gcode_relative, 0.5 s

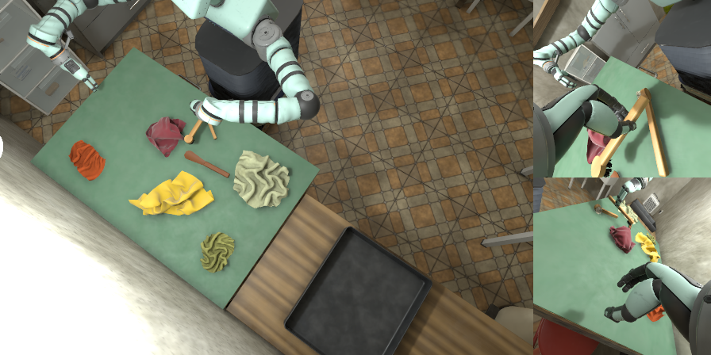R 637 -244 93, 0 0 -100, 18 98 0, 40, tips 13 13 105, 18 66 105, 3 66 105. L 504 166 79, 5 0 -100, 10 99 1, 10, tips 15 -26 105, 15 -49 106, 3 -48 105. Base. Camera 797 667 1245, -20 -15 -97, -57 82 -1

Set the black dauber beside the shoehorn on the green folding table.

T2 G91 G1 X14.6 Y11.8 Z2.1 A-2.9 B-1.3 C17.9 S0.0
T2 M100 (thumb) -1.2 0.9 1.0
